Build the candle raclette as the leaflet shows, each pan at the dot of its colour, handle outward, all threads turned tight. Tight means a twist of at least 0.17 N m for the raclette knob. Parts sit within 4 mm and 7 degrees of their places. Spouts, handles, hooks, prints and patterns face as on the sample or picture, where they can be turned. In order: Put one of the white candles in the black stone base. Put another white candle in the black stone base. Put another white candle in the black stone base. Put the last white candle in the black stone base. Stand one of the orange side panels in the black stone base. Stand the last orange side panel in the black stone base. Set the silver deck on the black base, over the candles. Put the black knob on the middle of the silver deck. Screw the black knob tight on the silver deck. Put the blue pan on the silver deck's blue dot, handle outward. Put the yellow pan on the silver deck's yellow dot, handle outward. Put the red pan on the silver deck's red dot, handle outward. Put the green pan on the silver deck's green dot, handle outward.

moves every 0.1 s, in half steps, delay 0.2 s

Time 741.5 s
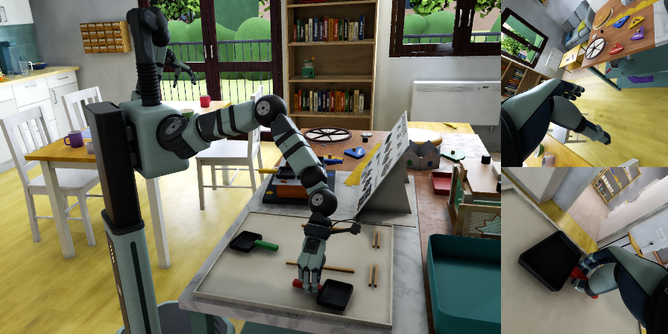C521 R531660460500600499454499411013t513526604i520551605m505552605r491534554e509568531 L420580728500600501414500448081t513510603i518411604m503411605r489410602e411523658

Rr500500498
hold
Rr500501498
R498496502
R498486502
R498472502r500501498
R496456509500498500500
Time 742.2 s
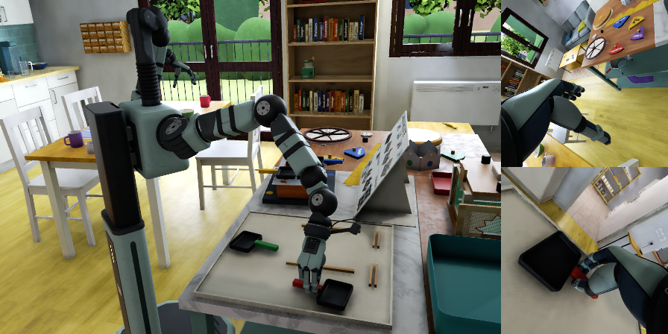C521 R531660460500600499454499411013t513526604i519551605m506552605r491535550e509568531 L420580728500600501414500448081t513510603i518411604m503411605r489410602e411523658

R494444525
R490444555500494500500
R486450583500490500500e484438570
R482456597500488500500e480440580
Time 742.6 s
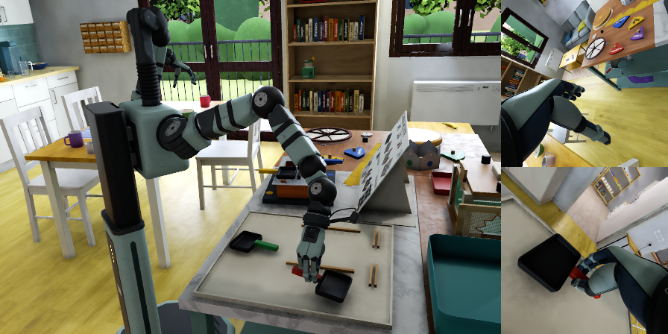C521 R530652463500600499455499411013t513526604i519551605m506551604r491536548e508562534 L420580728500600501414500448081t513510603i518411604m503411605r489410602e411523658

R482460600500490500500
R484464601500490500500
R484468601500488500500
R482470600502488500500
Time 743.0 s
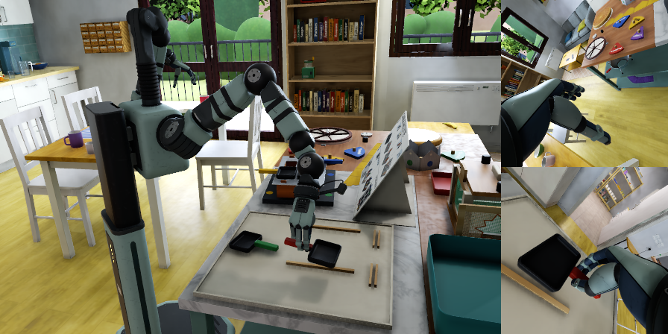C521 R527643480500600499461499408013t513526604i519551605m506551604r491536548e503548550 L420580728500600501414500448081t513510603i518411604m503411605r489410602e411523658

R481470602502488500500
R483470603500490500500
R483472603500490500500
R483474603502488500500
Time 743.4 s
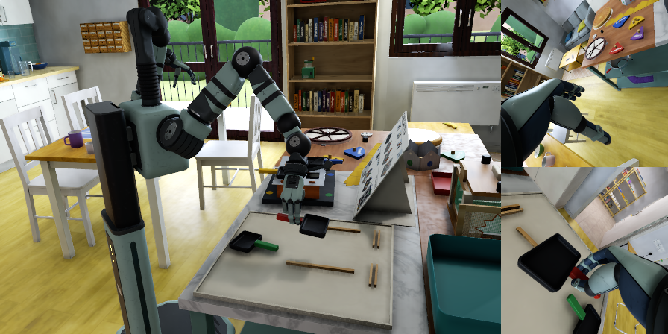C521 R523636505500600499471499404013t513526604i519551605m506551604r491536548e493538566 L420580728500600501414500448081t513510603i518411604m503411605r489410602e411523658

R483476603502488500500
R483478603500488500500
R483480603500488500500
R483482603502488500500
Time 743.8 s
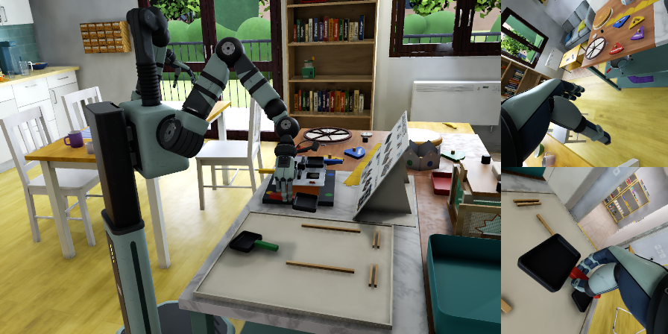C521 R520630528500600499479499402013t513526604i519551605m506551604r491536548e480533580 L420580728500600501414500448081t513510603i518411604m503411605r489410602e411523658

R482484600502490500500e450484511
R484488591502490500500e468480487
R486492579502490500500e484486482
R492498556e498492483
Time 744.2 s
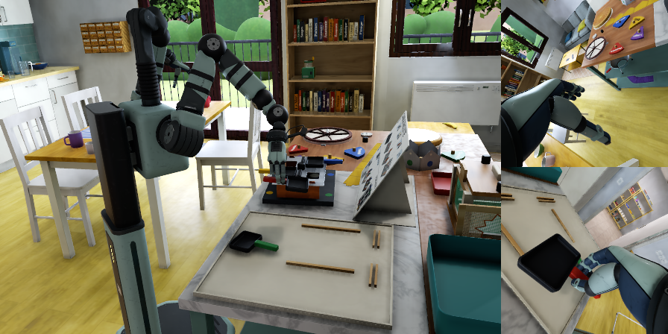C521 R516627551500600499488499401013t513526604i519551605m506551604r491536548e467530588 L420580728500600500414500448081t513510603i518411604m503411605r489410602e411523658

R495500534502496500500e507496485
R498502516e506498491
Re505500497
hold
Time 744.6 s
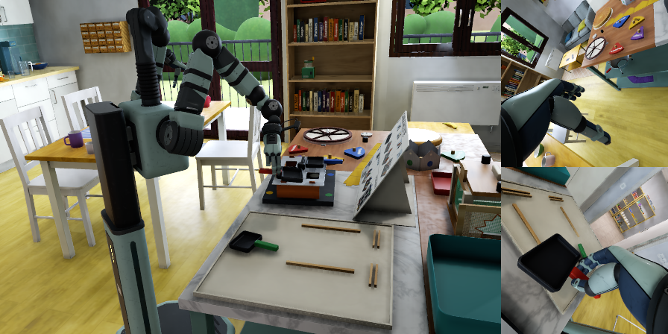C521 R514626564500600499493499400013t513526604i519551605m506551604r491536548e465527585 L420580728500600500414500448081t513510603i518411604m503411605r489410602e411523658

hold
hold
R498498498
B502503503
B508513512
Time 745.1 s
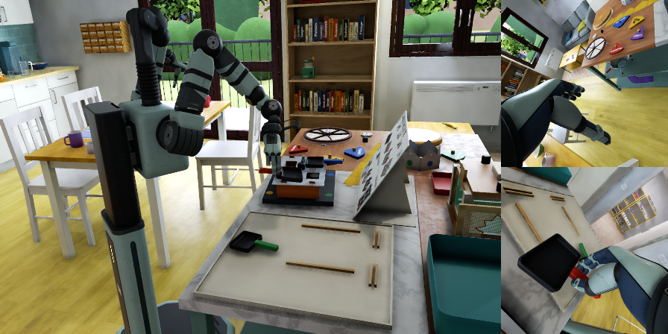C521 R514626565499600500494500400013t513526604i519551605m506551604r491536548e465527584 L420580728500600500414500448081t513510603i518411604m503411605r489410602e411523658

B516526523
B522537534
B526545540
B528548543
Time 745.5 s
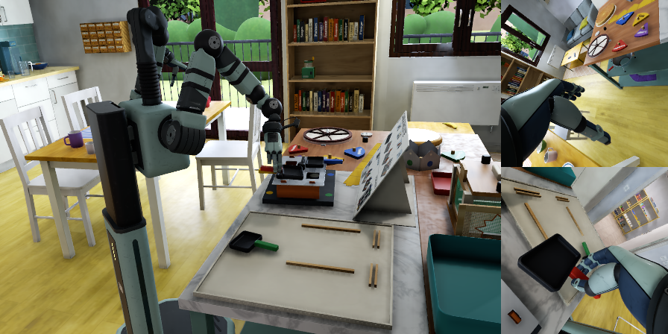C521 R515626573499600501497501400013t513526604i519551605m506551604r491536548e465527593 L415579733500600502416501445081t513510603i518411604m503411605r489410602e409523665

B526546541
B522538535
B516527525
B508513513
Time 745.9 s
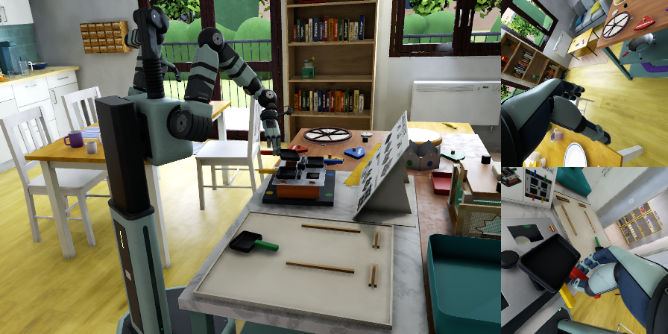C521 R515626614499600499510499400013t513526604i519551605m506551604r491536548e463527624 L396581761500600500424500435081t513510603i518411604m503411605r489410602e398523688

hold
hold
hold
hold
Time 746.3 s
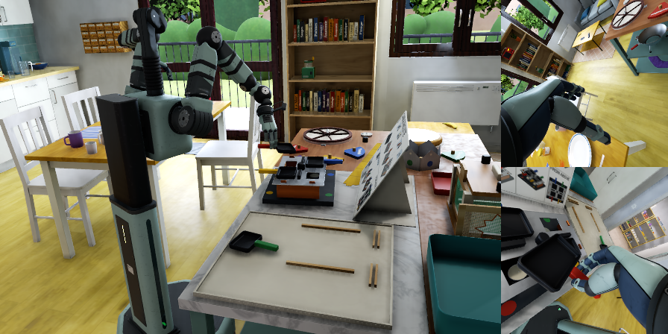C521 R513626628500600499515499401013t513526604i519551605m506551604r491536548e462527635 L387581768500600500427500431081t513510603i518411604m503411605r489410602e394523696

hold
hold
hold
hold
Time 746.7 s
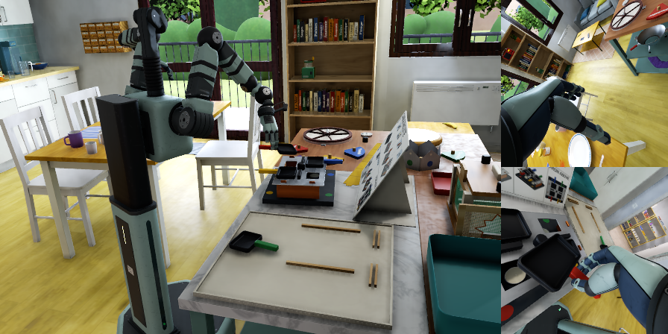C521 R514626626499600500514500401013t513526604i519551605m506551604r491536548e462527635 L388580766500600501427500432081t513510603i518411604m503411605r489410602e394523697

hold
R500500498500502500500
R504502509500510498500
R510504521499520496500
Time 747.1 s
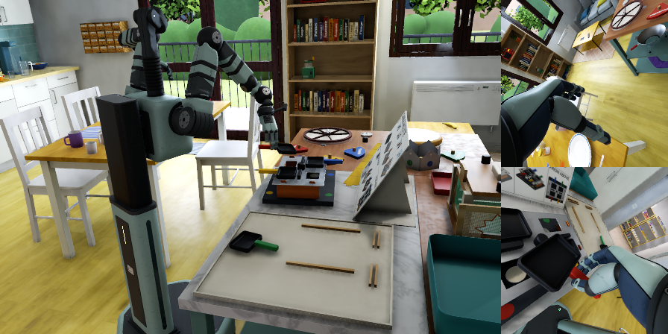C521 R514626626500600499514500401013t513526604i519551605m506551604r491536548e462527635 L388580767500600500427500432081t513510603i518411604m503411605r489410602e394523697

R515512534499532496500
R519522543499542494500
R518532537499536494500
R513538523501526496500
